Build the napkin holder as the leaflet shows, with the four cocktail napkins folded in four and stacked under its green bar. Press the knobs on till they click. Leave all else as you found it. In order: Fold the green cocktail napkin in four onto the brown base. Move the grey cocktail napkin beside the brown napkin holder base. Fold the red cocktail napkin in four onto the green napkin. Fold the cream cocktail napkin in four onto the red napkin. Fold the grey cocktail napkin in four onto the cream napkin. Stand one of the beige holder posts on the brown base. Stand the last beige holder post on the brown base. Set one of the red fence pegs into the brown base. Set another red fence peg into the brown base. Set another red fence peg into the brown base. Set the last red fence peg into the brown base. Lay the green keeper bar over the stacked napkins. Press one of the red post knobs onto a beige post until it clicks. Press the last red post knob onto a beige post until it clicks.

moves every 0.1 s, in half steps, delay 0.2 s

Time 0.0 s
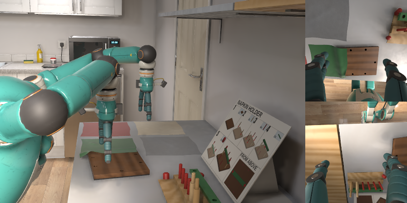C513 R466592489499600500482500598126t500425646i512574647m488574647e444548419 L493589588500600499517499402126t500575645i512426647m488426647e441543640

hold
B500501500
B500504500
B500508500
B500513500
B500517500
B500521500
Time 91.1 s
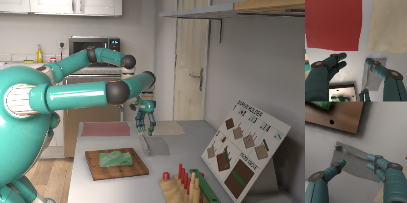C513 R494620624499600500447500585049t500466645i512533647m488533647e467563553 L469606675501600500599499514046t500532645i512469647m488469647e418546727

R523518527500528500500 L490498509
R521526523500526500500 L492500507
R521522521501526498500 L493496506
R516528518500526500500 L492500507
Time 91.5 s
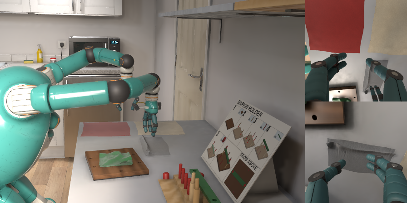C513 R500623631500600500470500595049t500466645i512533647m488533647e467565564 L467606677501600500599499514046t500532645i512469647m488469647e414546730

R513528517500524500500 L493502504
R510528512499516498500 L495502504
R506526507
R503526503
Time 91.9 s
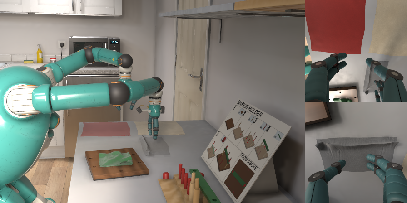C513 R503629635500600500485500599049t500466645i512533647m488533647e466567569 L466606678501600500599499514046t500532645i512469647m488469647e413546730

R502524501
R500516500
hold
hold
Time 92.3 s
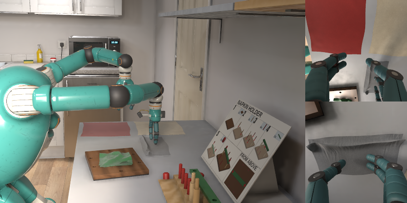C513 R503634635500600500486500599049t500466645i512533647m488533647e466571570 L465606679501600500599499514046t500532645i512469647m488469647e413546731

hold
R500506500
R500514500
R500516500
R500514500
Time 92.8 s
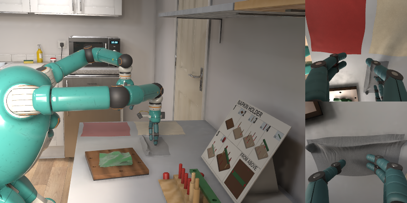C513 R503636635500600500486501599049t500466645i512533647m488533647e466572570 L465606679501600500599499514046t500532645i512469647m488469647e413546731

R500512500
R500510500
R500506500
hold
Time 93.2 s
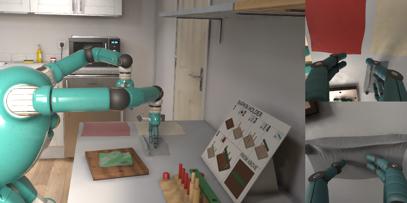C513 R503638635500600500486500599049t500466645i512532647m488533647e466573570 L465606679501600500599499514046t500532645i512469647m488469647e413546731

Ri500501500 L500500500
hold
Rt500504500i500496500m500496500
Rt500505500i500495500m500495500
Rt500505500m500495500
Rt500505500i500495500m500495500
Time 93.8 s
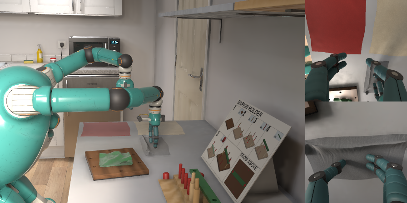C513 R503638635500600500486500599046t500468645i512531646m488532647e466573570 L465606679501600500599499514046t500532645i512469647m488469647e413546731

Rt500505500i500495500m500495500
Rt500505500i500495500m500495500
Rt500505500i500495500m500495500
Rt500505500i500495500m500495500
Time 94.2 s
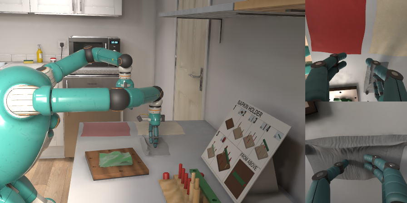C513 R503638635500600500486500599033t500475645i512525646m488526647e466573570 L465606679501600500599499514046t500532645i512469647m488469647e413546731

Rt500505500i500496500m500495500
Rt500505500i500495500m500495500
Rt500505500m500495500
Rt500505500i500495500m500495500
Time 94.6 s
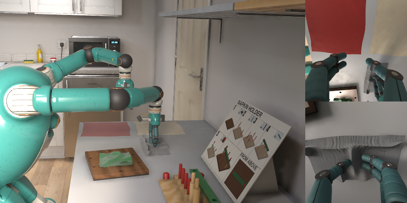C513 R503638635500600500486500599023t500480645i512520646m488521647e466573570 L465606679501600500599499514046t500532645i512469647m488469647e413546731

Rt500505500i500495500m500495500
Rt500505500i500495500m500495500
Rt500505500i500495500m500495500
Rt500505500i500495500m500495500
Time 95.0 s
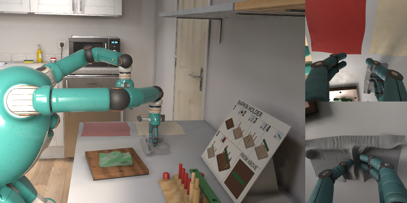C513 R503638635501600500486500599014t500485646i512516647m488516647e466573570 L465606679501600500599499514046t500532645i512469647m488469647e413546731

Rt500505500i500495500m500495500
Rt500506500i500495500m500494500
Rt500506500i500495500m500494500
R500504500t500506500i500494500m500494500
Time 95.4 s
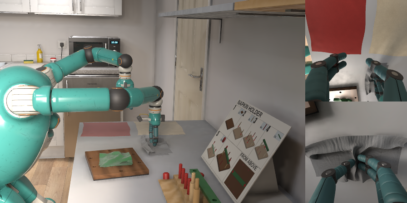C513 R503638635501600500486501599002t500491646i512511647m488510647e466573570 L465606678501600500599499514046t500532645i512469647m488469647e413546731

Ri500494500m500494500
Rt500501499i500494499m500493499
Ri500492499
R500506500501500502500t500510496i500493497m500493497
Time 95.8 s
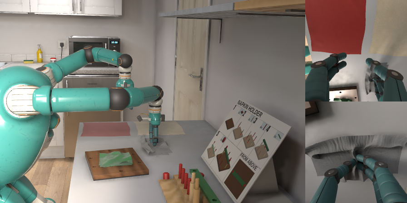C513 R503638635501600500486501599000t500492647i512508648m488507648e466573570 L465606678501600500599499514046t500532645i512469647m488469647e413546731

Rt500516493i500490495m500489495
Rt500521490i500487493m500486493
hold
hold
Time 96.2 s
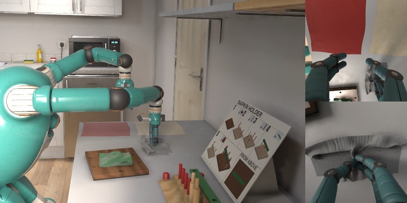C513 R503638635500600500486500599000t500493646i512506647m488505648e466573570 L465606678501600500599499514046t500532645i512469647m488469647e413546731

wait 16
Rt500514493i500491495m500491495
Rt500498497i500506498m500506498
Rt500478500i500522500m500523500
Rt500471500i500527500m500528500
Rt500472500i500524500m500527500
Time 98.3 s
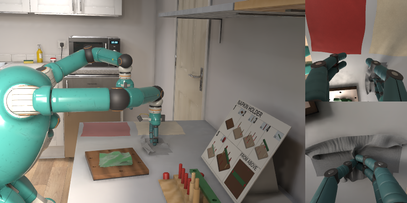C513 R503638635500600500486500599000t500494645i512507646m488506647e466573570 L465606678501600500599499514046t500532645i512469647m488469647e413546731

Rt500480499i500518500m500520499
Rt500492499i500512499m500514498
Rt500501500i500509500m500509499
Rt500504501i500505500m500501501
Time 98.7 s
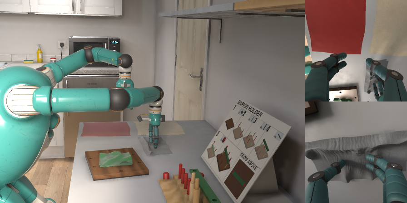C513 R503638635500600500486500599057t500461645i512535646m488536646e466573570 L465606678501600500599499514046t500532645i512469647m488469647e413546731

Rm500495501
Rt500502500i500500501m500493501
Rt500505499m500496500
Rt500520495i500485498m500486498
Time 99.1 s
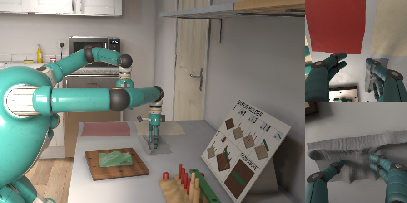C513 R503638635500600500486500599058t500464646i512540646m488539646e466573570 L465606679501600500599499514046t500532645i512469647m488469647e413546731

Rt500532489i500473495m500476495
Rt500494502i500497501m500500501
Rt500482504i500507502
hold
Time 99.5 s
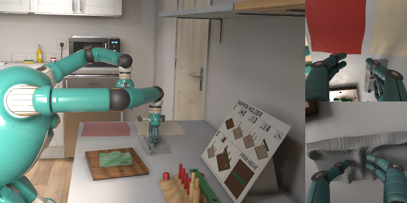C513 R503638635500600500486500599026t500483641i512527645m488525644e466574570 L465606679501600500599499514046t500532645i512469647m488469647e413546731

Rt500492501i500508501m500507501
Ri500506501m500505501
Rm500505500
R500502500m500504500
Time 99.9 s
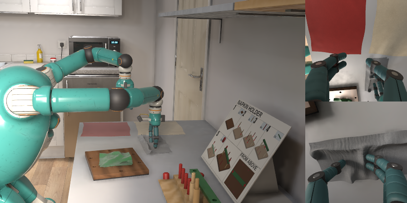C513 R503638635500600500486500599049t500466645i512532646m488532646e466573570 L465606678501600500599499514046t500532645i512469647m488469647e413546731

Ri500503500
hold
Rm500499500
hold
Rm500498500
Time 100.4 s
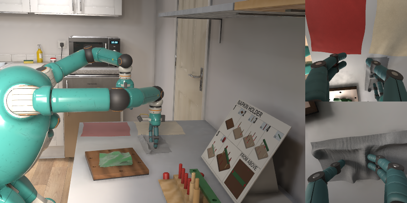C513 R503638635500600500486500599053t500465645i512535646m488535646e466573570 L465606679501600500599499514046t500532645i512469647m488469647e413546731

hold
R500498500i500501500m500498500
R500492500m500498500
R500486500i500500501
R500484500i500498500
R496486499
R487488498
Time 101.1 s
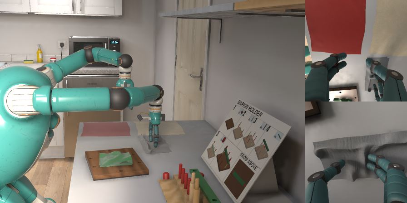C513 R503636635500600500486500599053t500465645i512536647m488534647e466573570 L465606679501600500599499514046t500532645i512469647m488469647e413546731

R480488497e502484485
R478488496
R478488496
R476490497
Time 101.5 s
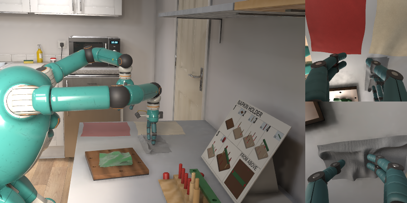C513 R500633634500600500486500599052t500465645i512534646m488534647e467570567 L465606679501600500599499514046t500532645i512469647m488469647e413546731

R482492497
hold
hold
R500500500
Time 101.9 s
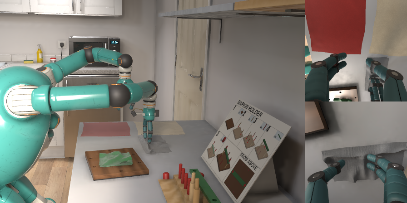C513 R496632634500600500486500599052t500465645i512534646m488534647e467569565 L465606678501600500599499514046t500532645i512469647m488469647e413546731

hold
R495502504500502500500t500495500i500505500m500505500
R490506509500504500500
R485508513500506500500
R484508515500508500500
